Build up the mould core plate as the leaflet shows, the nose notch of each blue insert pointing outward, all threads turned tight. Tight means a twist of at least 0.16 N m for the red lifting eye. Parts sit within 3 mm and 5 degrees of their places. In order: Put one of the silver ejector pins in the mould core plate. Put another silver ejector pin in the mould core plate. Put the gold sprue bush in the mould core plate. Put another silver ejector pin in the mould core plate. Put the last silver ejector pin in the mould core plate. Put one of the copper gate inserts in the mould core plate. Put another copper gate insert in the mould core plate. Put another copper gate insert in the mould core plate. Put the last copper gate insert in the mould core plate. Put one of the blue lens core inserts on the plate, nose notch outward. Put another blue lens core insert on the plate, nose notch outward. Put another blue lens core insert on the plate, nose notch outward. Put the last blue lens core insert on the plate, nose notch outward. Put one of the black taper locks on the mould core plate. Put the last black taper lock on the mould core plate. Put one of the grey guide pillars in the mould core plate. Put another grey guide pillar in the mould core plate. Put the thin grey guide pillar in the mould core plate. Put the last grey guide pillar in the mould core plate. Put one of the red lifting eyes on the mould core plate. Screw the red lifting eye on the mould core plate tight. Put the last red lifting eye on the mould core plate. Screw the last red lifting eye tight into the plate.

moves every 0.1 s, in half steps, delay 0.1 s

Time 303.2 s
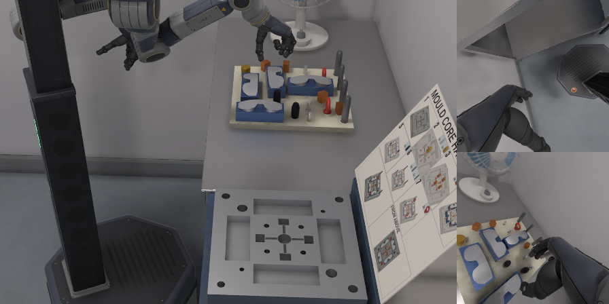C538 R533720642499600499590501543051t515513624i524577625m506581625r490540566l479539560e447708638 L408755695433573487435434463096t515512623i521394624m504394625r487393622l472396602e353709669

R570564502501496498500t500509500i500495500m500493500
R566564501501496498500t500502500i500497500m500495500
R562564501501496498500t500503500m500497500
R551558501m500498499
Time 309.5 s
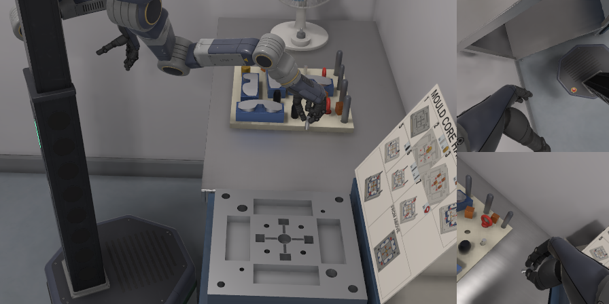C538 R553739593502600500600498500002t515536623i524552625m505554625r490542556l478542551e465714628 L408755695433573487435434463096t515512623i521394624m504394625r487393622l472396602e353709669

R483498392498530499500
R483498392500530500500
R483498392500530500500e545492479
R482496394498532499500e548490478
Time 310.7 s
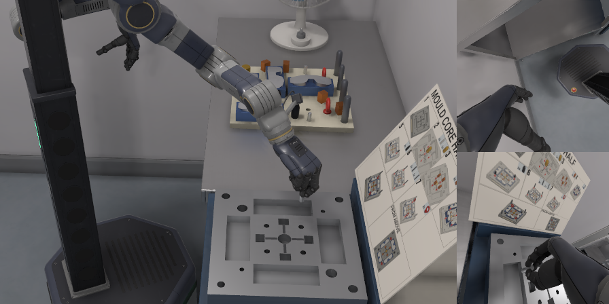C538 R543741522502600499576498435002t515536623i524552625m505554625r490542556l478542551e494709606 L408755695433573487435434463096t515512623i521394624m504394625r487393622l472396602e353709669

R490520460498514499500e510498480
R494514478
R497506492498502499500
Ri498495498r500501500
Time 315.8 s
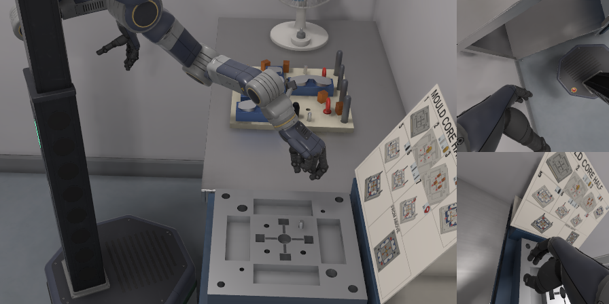C538 R548743546500600497591499458026t515527625i524567625m506567625r490541563l479539558e483712616 L408755695433573487435434463096t515512623i521394624m504394625r487393622l472396602e353709669

R513504602502466501500r500500502e455510525
R512506604502466501500e457508521
R513506602502468501500r500499501e460506519
R513504602503468499500e465504516
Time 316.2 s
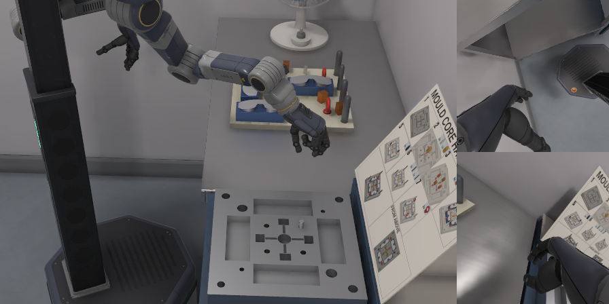C538 R551744569500600498598500483026t515527625i524567625m506567625r490541565l478539560e473715622 L408755695433573487435434463096t515512623i521394624m504394625r487393622l472396602e353709669

R513504602503466499500e471502514
R513504602502466501500
R513504602502468501500
R513506602502468501500
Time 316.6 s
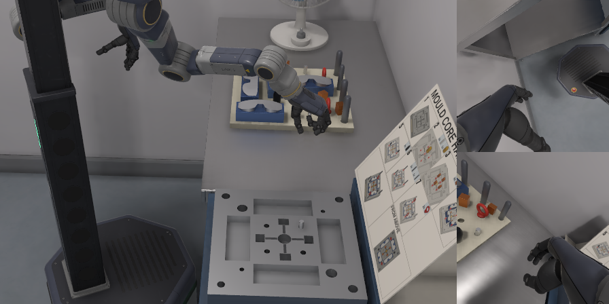C538 R554745593500600498600500508026t515527625i524567625m506567625r490540566l478539560e466715625 L408755695433573487435434463096t515512623i521394624m504394625r487393622l472396602e353709669

R513510602502468501500e490494513
R512512600503468499500e494492515
R511514595503468499500
R510518584503472499500
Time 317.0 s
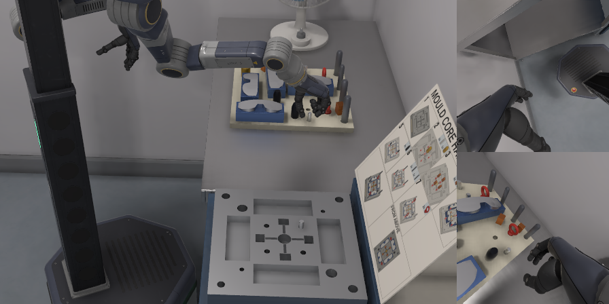C538 R557748615500600499595500533026t515527625i524567625m506567625r490540566l478539560e463715628 L408755695433573487435434463096t515512623i521394624m504394625r487393622l472396602e353709669

R507522568503478499500
R505526545501486498500
R502526522500492500500
R499514508
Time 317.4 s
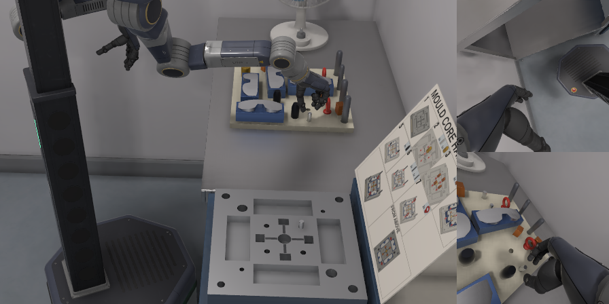C538 R559753629500600500589500546026t515527625i524567625m506567625r490540566l478539560e463714628 L408755695433573487435434463096t515512623i521394624m504394625r487393622l472396602e353709669

R500504500
hold
hold
hold
R498498499
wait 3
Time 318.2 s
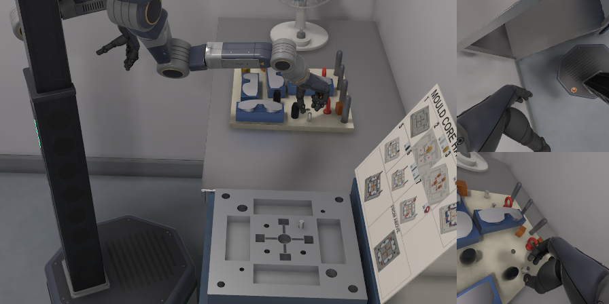C538 R559754630500600500588500547026t515527625i524567625m506567625r490540566l478539560e463715627 L408755695433573487435434463096t515512623i521394624m504394625r487393622l472396602e353709669

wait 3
R499500497
hold
R499498497
R499498497
hold
R498500499
R499508497
R501518496
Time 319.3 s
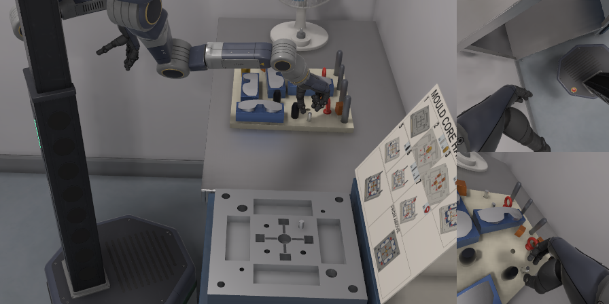C538 R559755629500600500588500547026t515527625i524567625m506567625r490540566l478539560e463715627 L408755695433573487435434463096t515512623i521394624m504394625r487393622l472396602e353709669

R501522496
R499520497e498500499
R498512499
R497502501
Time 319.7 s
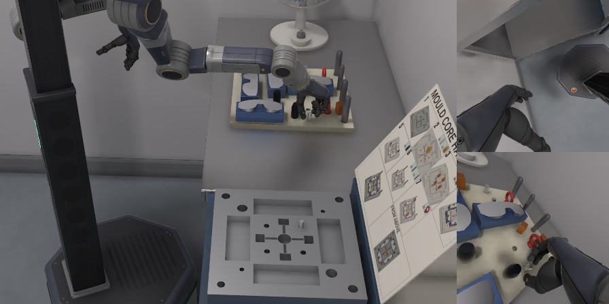C538 R560759629500600500588500547026t515527625i524567625m506567625r490540566l478539560e463715626 L408755695433573487435434463096t515512623i521394624m504394625r487393622l472396602e353709669

hold
hold
Rt500505500i500497500m500496500
Rt500506500i500496500
Ri500496500m500495500
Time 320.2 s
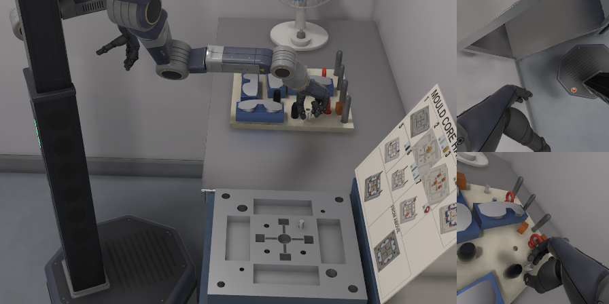C538 R560759629500600500588500547022t515529625i524566625m506565625r490540566l478539560e462715626 L408755695433573487435434463096t515512623i521394624m504394625r487393622l472396602e353709669

Rt500505500i500496500m500495500
Rt500505500i500496500m500495500
Rt500505500i500496500m500495500
Rt500505500i500495500m500495500
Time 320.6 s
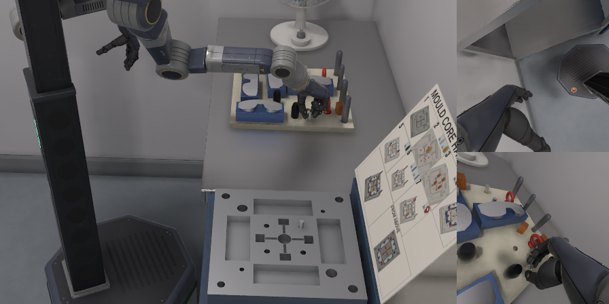C538 R560759629500600500588500547010t515535625i524561625m506559625r490540566l478539560e462715626 L408755695433573487435434463096t515512623i521394624m504394625r487393622l472396602e353709669

Rt500505500i500495500m500495500
Rt500500499i500495500m500499500
Rt500505498i499499499m500498499
Rt501511496i499497498m500496497r500501498l501501498
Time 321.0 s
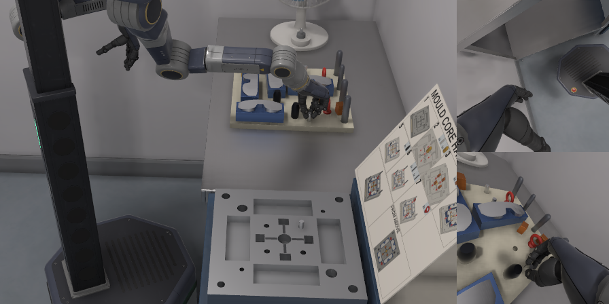C538 R560759629500600500588500547006t515536625i524557626m506556626r490540566l478539560e462715627 L408755695433573487435434463096t515512623i521394624m504394625r487393622l472396602e353709669

Rt502515495i499496498m499495497r500500497
R499496497t501511497i499496499m499496498l501501497
R499484497i499495498r500500497
R497468497t500508498i498493498m500497499r500500497l500500498
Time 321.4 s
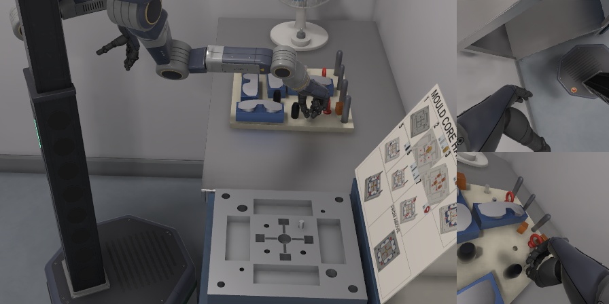C538 R560759629500600500588500547002t516540624i524559626m506555624r490540563l479540557e463715626 L408755695433573487435434463096t515512623i521394624m504394625r487393622l472396602e353709669

R496456483500504500500l500500498
R494450465500510500500r500500497l500500498
R490456438500520500500e504494506
R488466413500528500500t501508497r500501497l500501498e504498501
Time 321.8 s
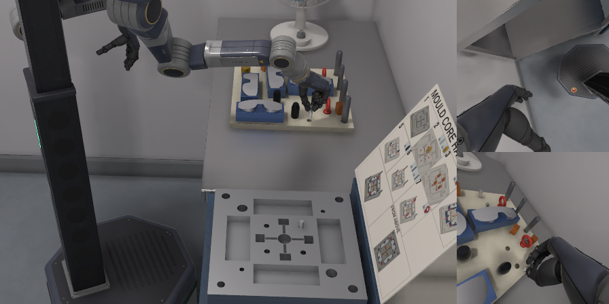C538 R559749624501600500591499542002t515539624i524558626m506555625r490540560l479540554e463714628 L408755695433573487435434463096t515512623i521394624m504394625r487393622l472396602e353709669

R486474402500532500500e506502496
R485480397500534500500e509502493
R485482397500534500500r500501498l500501498e514502491
R485486397500532500500e519500490
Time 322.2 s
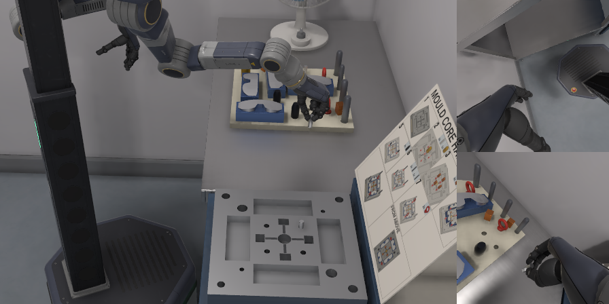C538 R556744602501600500598499518002t515539624i524558626m506555625r490541558l478541553e464714627 L408755695433573487435434463096t515512623i521394624m504394625r487393622l472396602e353709669

R485488397498534499500
R485488397498534499500t500508497i499493497r499501499
R485488397498534499500
R485488397500534500500e539492488
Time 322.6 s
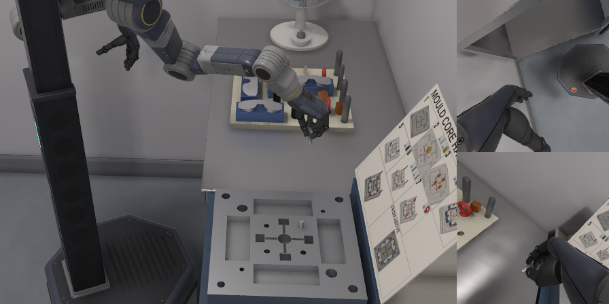C538 R553741579501600499600499492002t515539624i524558625m506555625r490542556l478542551e469714624 L408755695433573487435434463096t515512623i521394624m504394625r487393622l472396602e353709669

R485488397500532500500e545488486
R485488397498532499500e547488480
R485486399498534499500e546488477
R485488399498534499500e548486472
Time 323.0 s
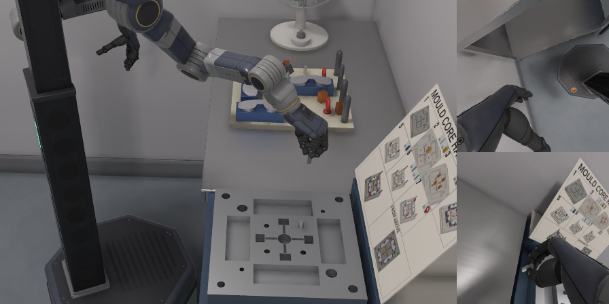C538 R551739556501600499594499467002t515539624i524557625m506555625r489542556l478542551e479712621 L408755695433573487435434463096t515512623i521394624m504394625r487393622l472396602e353709669

R485488397498534499500t501510497r500501500e550484466
R483488396499534497500i498493498e552482463
R485488399499534497500t502512496i498492497m500496498e549480459
R485488399498534499500e548478455
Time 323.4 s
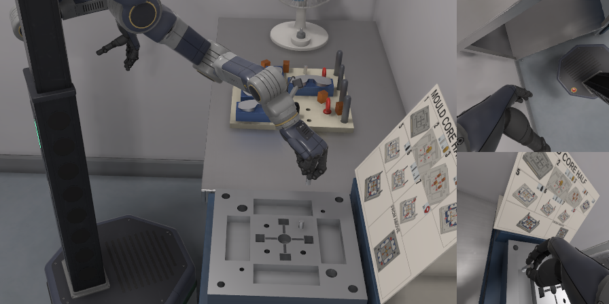C538 R548737533502600499582498443002t515539624i524558625m506555625r490543556l478542551e491709613 L408755695433573487435434463096t515512623i521394624m504394625r487393622l472396602e353709669

R485490399498532499500t502513495e546476450
R485494399499532497500i498491497
R486508402499532497500
R485524408498532499500
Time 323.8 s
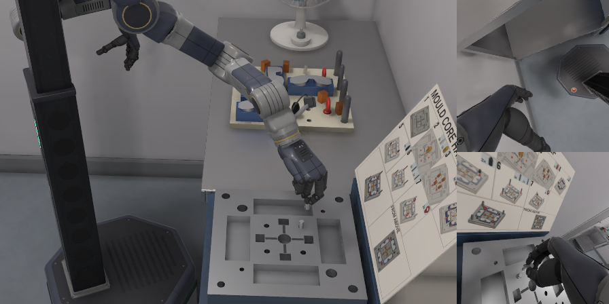C538 R545735510502600498565497424001t515540624i524558625m506555624r490543556l478542551e501703602 L408755695433573487435434463096t515512623i521394624m504394625r487393622l472396602e353709669

R486530421498528499500
R489530437498522499500
R493528458498514499500
R494524476499508497500
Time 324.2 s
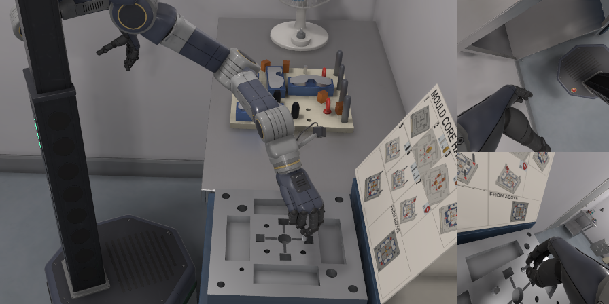C538 R543742494501600498550497413001t515540624i524558625m506555624r490543556l478542551e505702590 L408755695433573487435434463096t515512623i521394624m504394625r487393622l472396602e353709669

R496514490t501509497m500497499
Rt501507498i498492497m500498500
hold
hold
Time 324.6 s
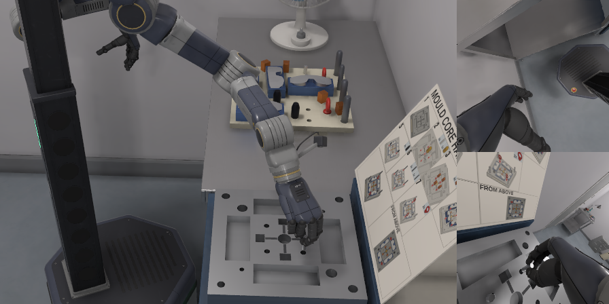C538 R543745491502600498548497412002t515539624i524558625m506555625r490543556l478542551e505702588 L408755695433573487435434463096t515512623i521394624m504394625r487393622l472396602e353709669

Rt501509497
hold
R497498503
hold
hold
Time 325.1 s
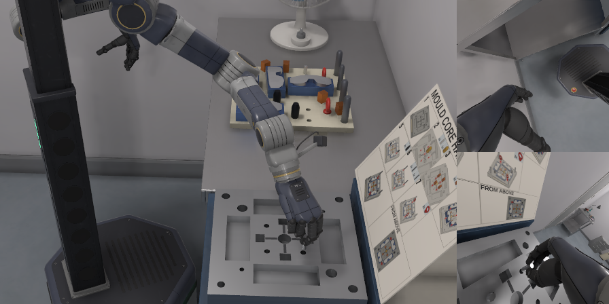C538 R543745492502600497548497412002t515539624i524557625m506555625r490543556l478542551e504702588 L408755695433573487435434463096t515512623i521394624m504394625r487393622l472396602e353709669

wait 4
R496498500
R496502500499500502500e503496503
R496506500
R497506501497500501500
R496506500
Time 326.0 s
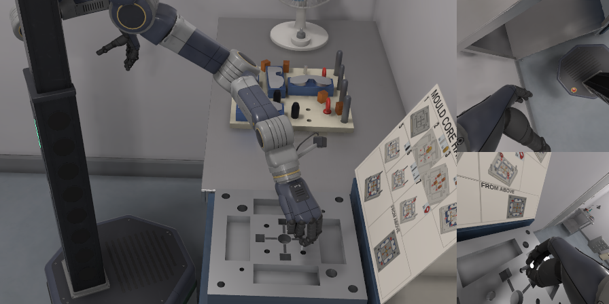C538 R542746492501600497548497412002t515539624i524557625m506555625r490543556l478542551e505702589 L408755695433573487435434463096t515512623i521394624m504394625r487393622l472396602e353709669

R497506501
R497506501
R496504500
R496504499
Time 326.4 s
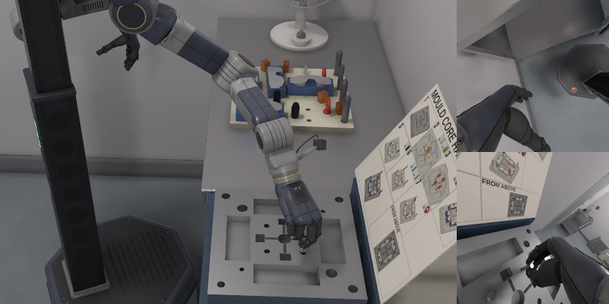C538 R542748492501600496548496412002t515539624i524557625m506555625r490543556l478542551e504703589 L408755695433573487435434463096t515512623i521394624m504394625r487393622l472396602e353709669

R498504499
R497504501
R497506501
R497508501
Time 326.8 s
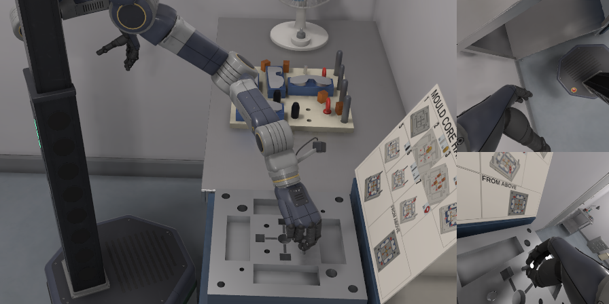C538 R542749491501600496548496412002t515539624i524557625m506555625r490543556l478542551e503704589 L408755695433573487435434463096t515512623i521394624m504394625r487393622l472396602e353709669

R497508501
R497508501
R497508501
R497508501
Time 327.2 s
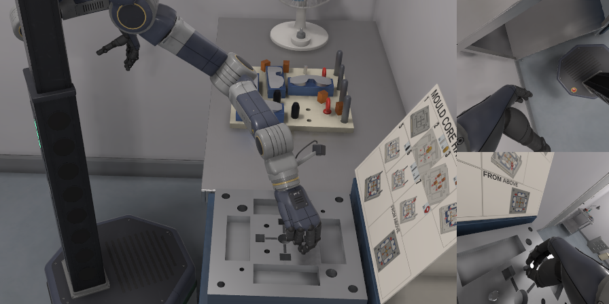C538 R542751492501600496548496412002t515539624i524557625m506555625r490543556l478542551e503704589 L408755695433573487435434463096t515512623i521394624m504394625r487393622l472396602e353709669

R497510501
hold
R497500501t502508497
R497498501
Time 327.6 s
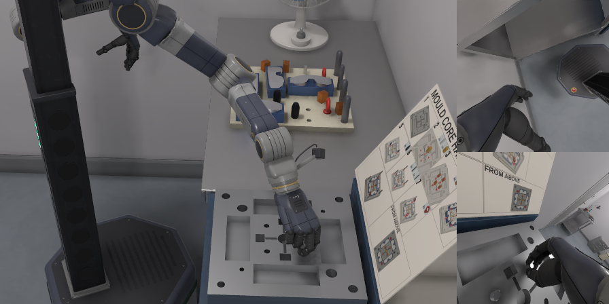C538 R542754492501600496548496412002t515539624i524557625m506555625r490543556l478542551e502705589 L408755695433573487435434463096t515512623i521394624m504394625r487393622l472396602e353709669

hold
hold
R497500501t501504499i499496499m500499499
Rt500500501i500500501m500501500
